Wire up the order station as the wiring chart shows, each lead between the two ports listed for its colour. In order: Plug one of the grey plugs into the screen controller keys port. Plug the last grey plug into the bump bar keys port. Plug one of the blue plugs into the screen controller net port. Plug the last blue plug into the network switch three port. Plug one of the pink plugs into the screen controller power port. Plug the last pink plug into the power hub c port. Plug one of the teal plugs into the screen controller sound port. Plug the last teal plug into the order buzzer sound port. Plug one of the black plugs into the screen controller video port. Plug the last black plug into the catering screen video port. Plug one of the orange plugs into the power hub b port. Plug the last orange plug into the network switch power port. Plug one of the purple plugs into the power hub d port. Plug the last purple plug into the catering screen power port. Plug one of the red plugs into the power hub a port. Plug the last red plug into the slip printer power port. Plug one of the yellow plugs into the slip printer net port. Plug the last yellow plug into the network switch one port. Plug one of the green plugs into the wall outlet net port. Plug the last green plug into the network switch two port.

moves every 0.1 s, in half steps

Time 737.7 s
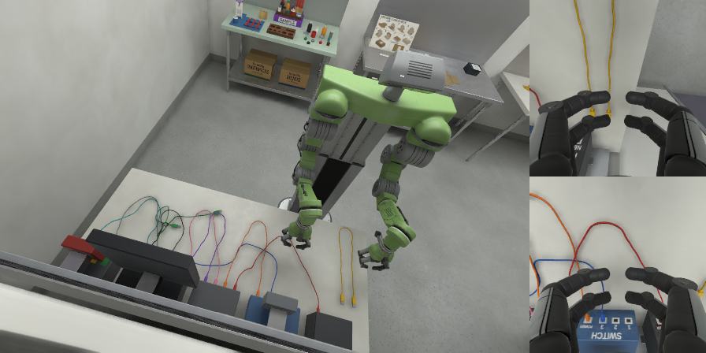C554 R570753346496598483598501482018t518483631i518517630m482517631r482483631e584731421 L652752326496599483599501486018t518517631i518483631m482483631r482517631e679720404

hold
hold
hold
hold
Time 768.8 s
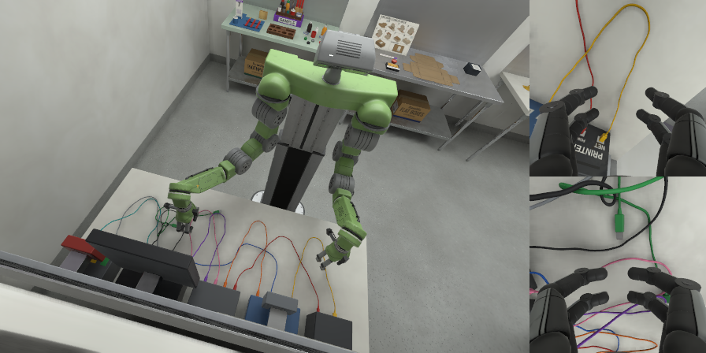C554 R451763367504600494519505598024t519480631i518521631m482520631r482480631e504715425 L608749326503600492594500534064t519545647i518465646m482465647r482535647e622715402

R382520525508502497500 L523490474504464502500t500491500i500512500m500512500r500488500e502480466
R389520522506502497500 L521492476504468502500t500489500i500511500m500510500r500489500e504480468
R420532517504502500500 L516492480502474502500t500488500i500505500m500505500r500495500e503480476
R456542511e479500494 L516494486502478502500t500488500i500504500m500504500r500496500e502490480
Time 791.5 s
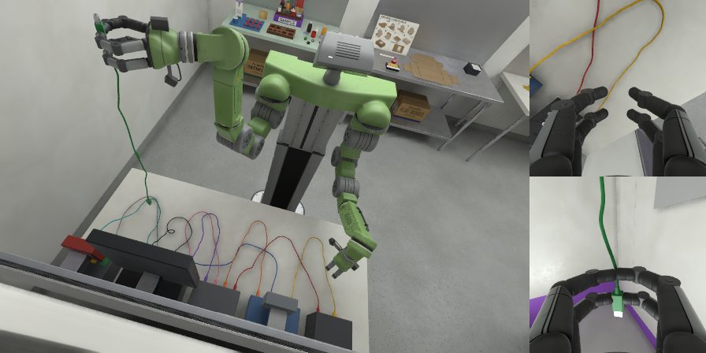C554 R432569374402498481519500402000t518493629i518504630m482512628r482487629e499646398 L613747320503600496580500560029t519522646i518478646m482478646r482522646e622709395

hold
hold
hold
hold
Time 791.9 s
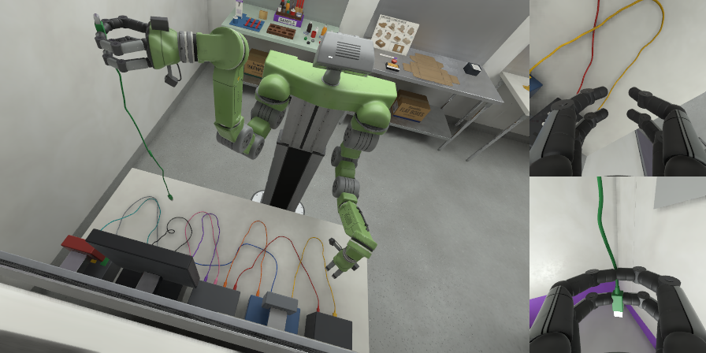C554 R432569374402498481519500402000t518493629i518504630m482512628r482487629e499646398 L613747320503600496580500560029t519522646i518478646m482478646r482522646e622709395

hold
hold
hold
hold
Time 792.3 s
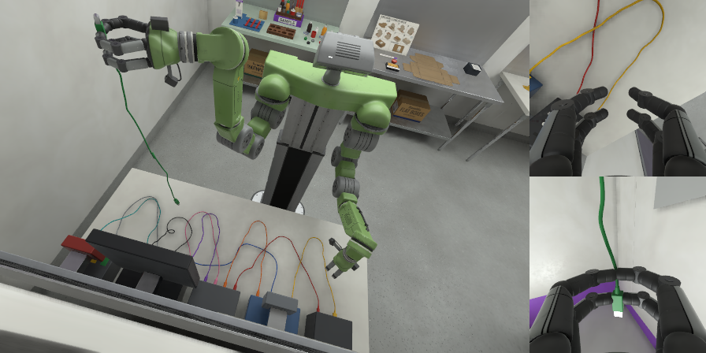C554 R432569374402498481519500402000t518493629i518504630m482512628r482487629e499646398 L613747320503600496580500560029t519522646i518478646m482478646r482522646e622709395

hold
hold
hold
hold
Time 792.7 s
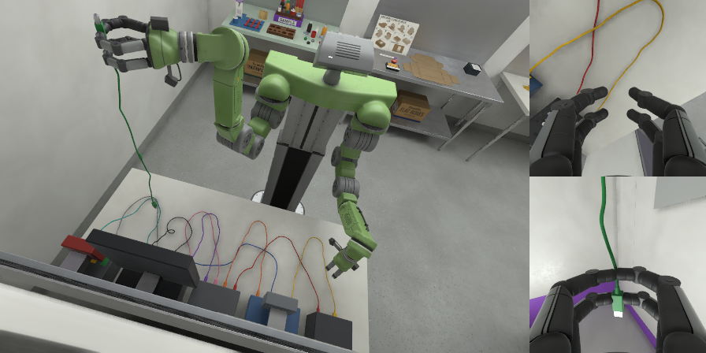C554 R432569374402498481519500402000t518493629i518504630m482512628r482487629e499646398 L613747320503600496580500560029t519522646i518478646m482478646r482522646e622709395

hold
hold
hold
hold
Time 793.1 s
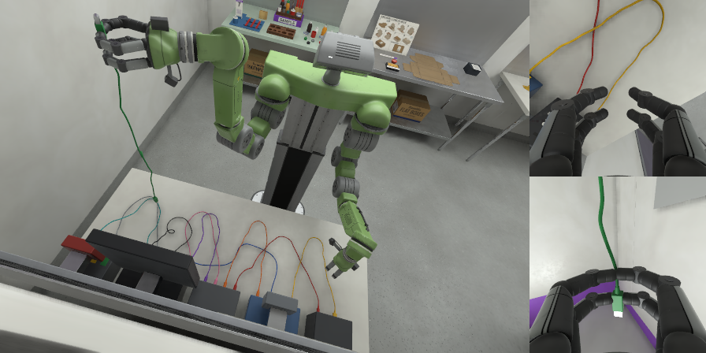C554 R432569374402498481519500402000t518493629i518504630m482512628r482487629e499646398 L613747320503600496580500560029t519522646i518478646m482478646r482522646e622709395

hold
hold
hold
hold
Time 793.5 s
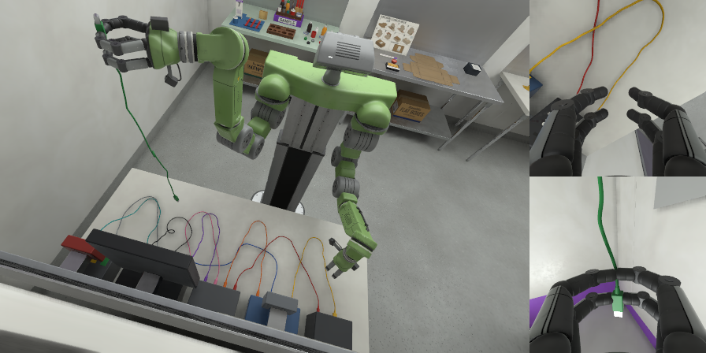C554 R432569374402498481519500402000t518493629i518504630m482512628r482487629e499646398 L613747320503600496580500560029t519522646i518478646m482478646r482522646e622709395

hold
hold
hold
hold
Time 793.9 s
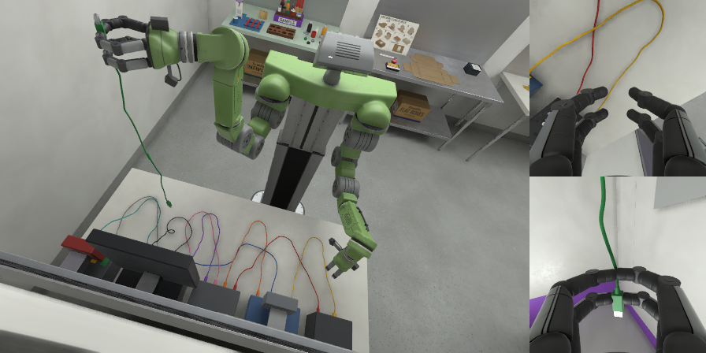C554 R432569374402498481519500402000t518493629i518504630m482512628r482487629e499646398 L613747320503600496580500560029t519522646i518478646m482478646r482522646e622709395

hold
hold
hold
hold
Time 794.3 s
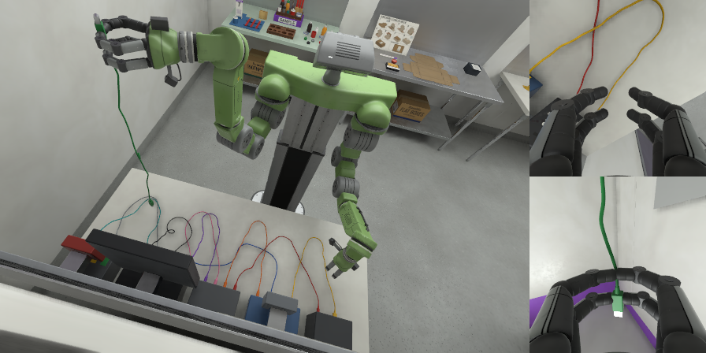C554 R432569374402498481519500402000t518493629i518504630m482512628r482487629e499646398 L613747320503600496580500560029t519522646i518478646m482478646r482522646e622709395

hold
hold
hold
hold
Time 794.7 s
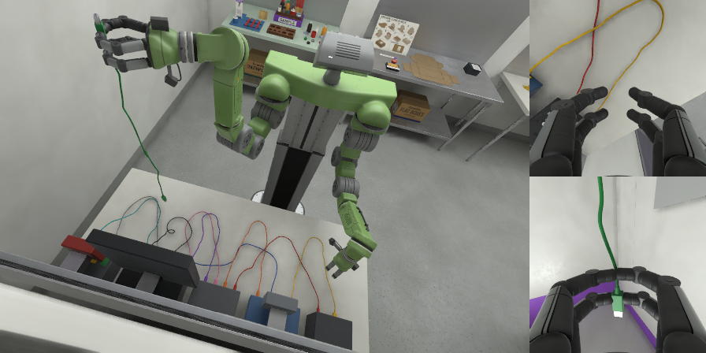C554 R432569374402498481519500402000t518493629i518504630m482512628r482487629e499646398 L613747320503600496580500560029t519522646i518478646m482478646r482522646e622709395

hold
hold
hold
hold
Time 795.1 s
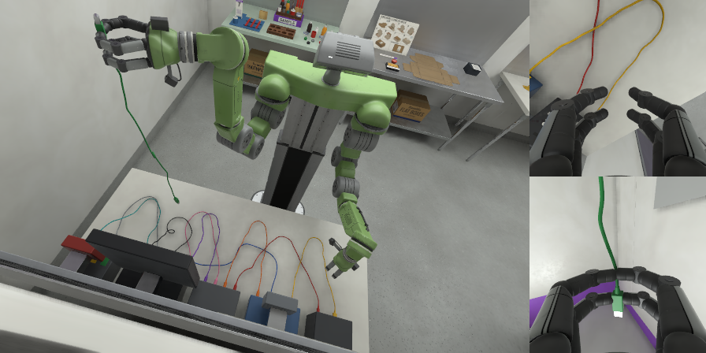C554 R432569374402498481519500402000t518493629i518504630m482512628r482487629e499646398 L613747320503600496580500560029t519522646i518478646m482478646r482522646e622709395

hold
hold
hold
hold
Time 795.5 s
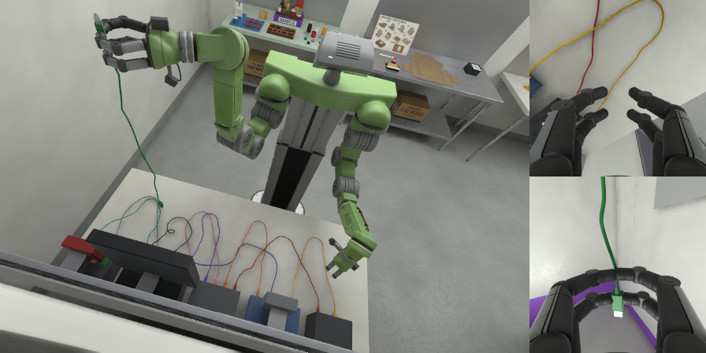C554 R432569374402498481519500402000t518493629i518504630m482512628r482487629e499646398 L613747320503600496580500560029t519522646i518478646m482478646r482522646e622709395

hold
hold
hold
hold
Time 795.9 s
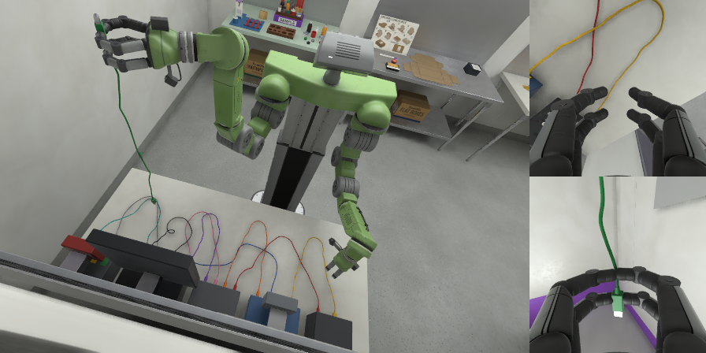C554 R432569374402498481519500402000t518493629i518504630m482512628r482487629e499646398 L613747320503600496580500560029t519522646i518478646m482478646r482522646e622709395

hold
Rt501521483
hold
hold
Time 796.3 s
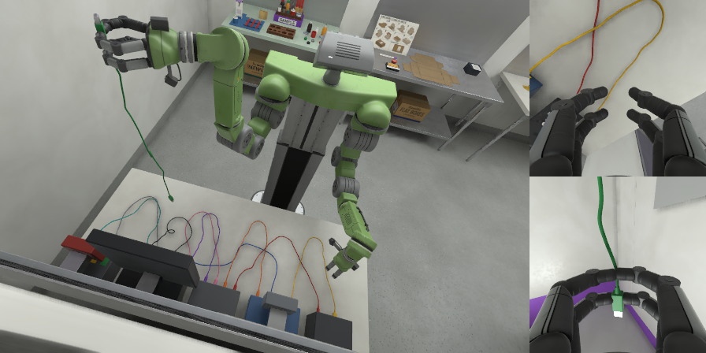C554 R432569374402498481519500402000t518493629i518504630m482512628r482487629e499646398 L613747320503600496580500560029t519522646i518478646m482478646r482522646e622709395

Rt501521482
Ri500467467r500533473
hold
Rm500468474
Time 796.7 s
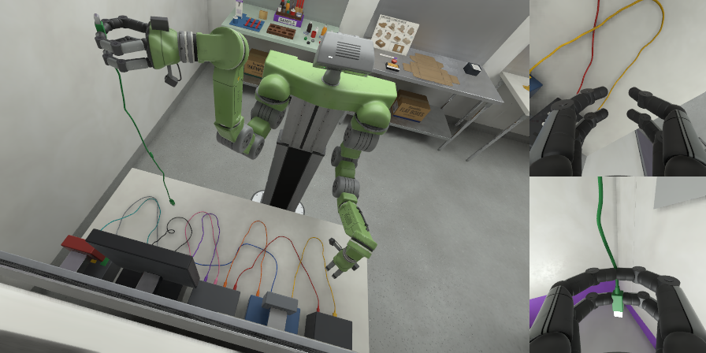C554 R432569374402498481519500402000t519493629i518504630m482512628r482487629e499646398 L613747320503600496580500560029t519522646i518478646m482478646r482522646e622709395

hold
hold
hold
hold
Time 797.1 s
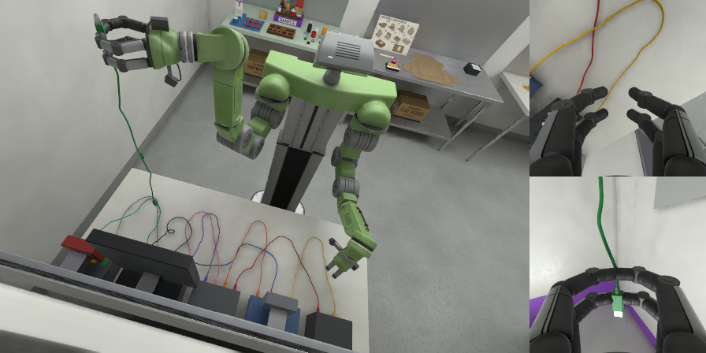C554 R432569374402498481519500402000t519493629i518504630m482512629r482487629e499646398 L613747320503600496580500560029t519522646i518478646m482478646r482522646e622709395

hold
hold
hold
hold
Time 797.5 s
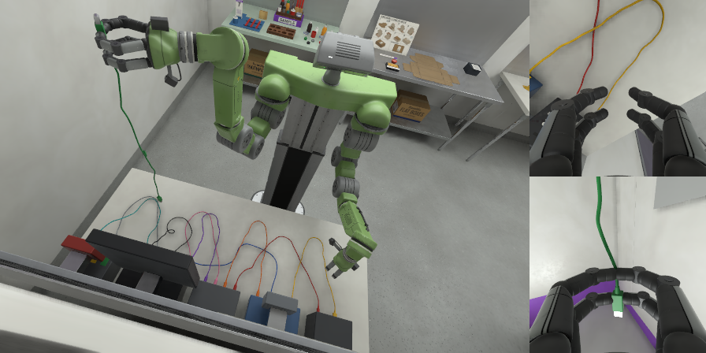C554 R432569374402498481519500402000t519493629i518504630m482512629r482487629e499646398 L613747320503600496580500560029t519522646i518478646m482478646r482522646e622709395

hold
hold
hold
hold
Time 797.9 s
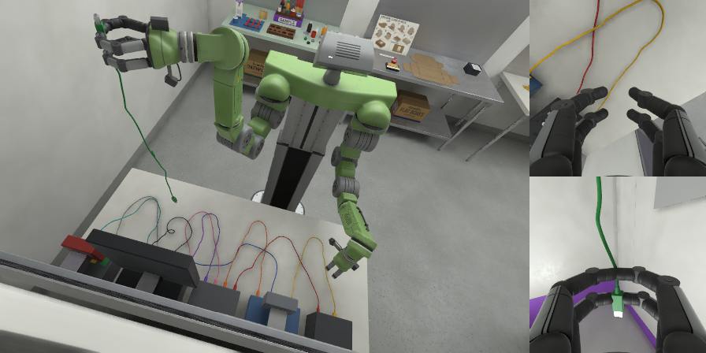C554 R432569374402498481519500402000t519493629i518504630m482512629r482487629e499646398 L613747320503600496580500560029t519522646i518478646m482478646r482522646e622709395

hold
hold
hold
hold
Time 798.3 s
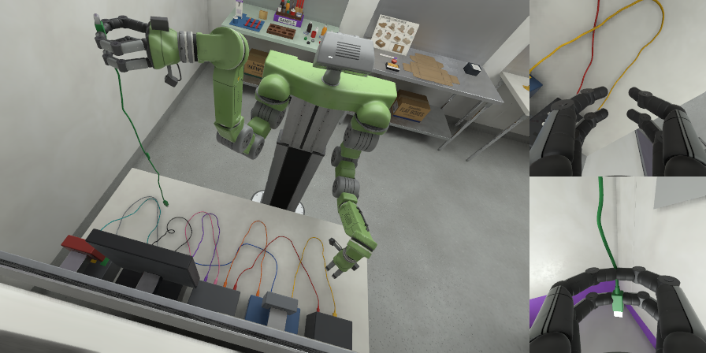C554 R432569374402498481519500402000t519493629i518504630m482512629r482487629e499646398 L613747320503600496580500560029t519522646i518478646m482478646r482522646e622709395

hold
hold
hold
hold
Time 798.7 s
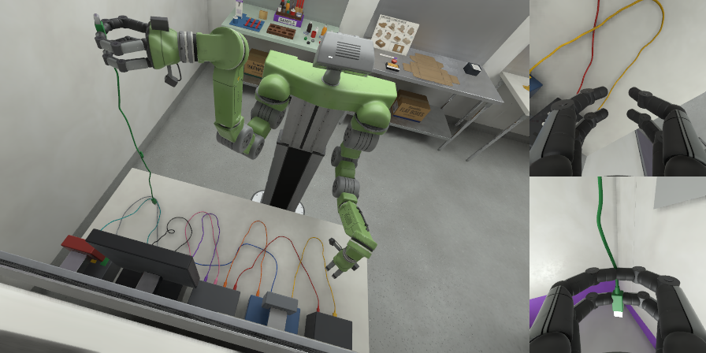C554 R432569374402498481519500402000t519493629i518504630m482512629r482487629e499646398 L613747320503600496580500560029t519522646i518478646m482478646r482522646e622709395

hold
hold
hold
hold
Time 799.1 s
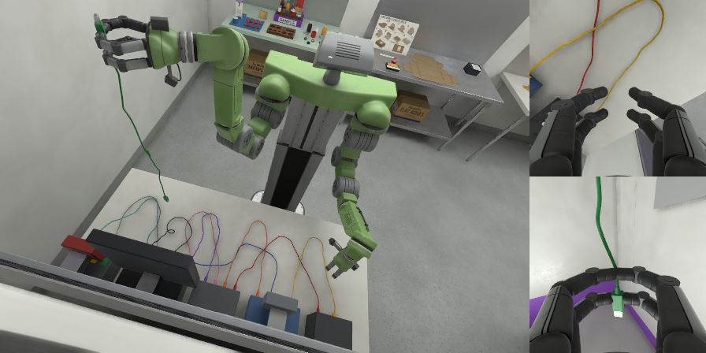C554 R432569374402498481519500402000t519493629i518504630m482512629r482487629e499646398 L613747320503600496580500560029t519522646i518478646m482478646r482522646e622709395

hold
hold
hold
hold
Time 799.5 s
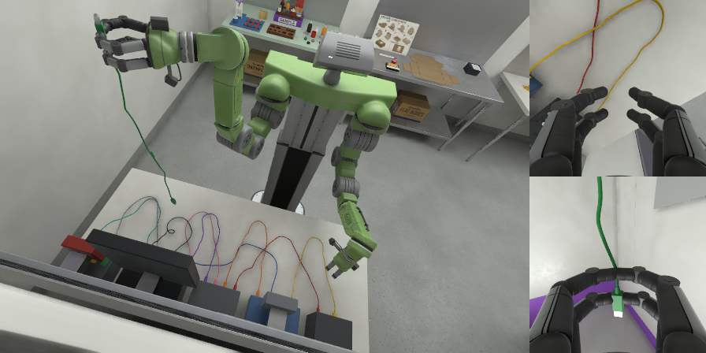C554 R432569374402498481519500402000t519493629i518504630m482512629r482487629e499646398 L613747320503600496580500560029t519522646i518478646m482478646r482522646e622709395

hold
hold
hold
hold
